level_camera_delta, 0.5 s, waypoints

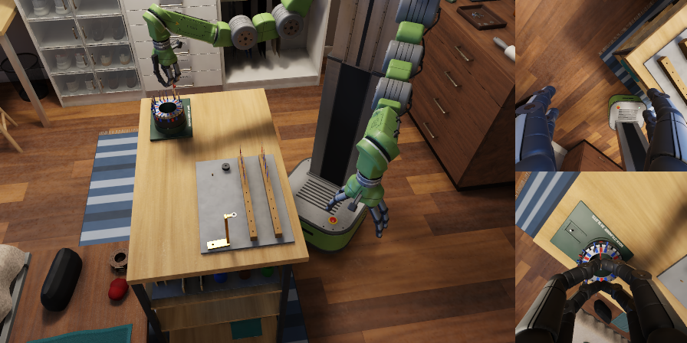R -337 883 1276, 0 100 -1, 81 0 -58, 0, tips 19 -6 146, 18 6 146, -18 4 145, -18 -6 145. L 271 870 635, 0 100 0, -82 0 58, 126, tips 18 74 147, 18 -74 147, -18 -74 147, -18 74 147. Base. Camera 1908, 0 74 68, 100 0 0

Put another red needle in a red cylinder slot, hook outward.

R504505505499500498500t500526484i500463473m500466475r500534476 L500500500500500500500 B500500500
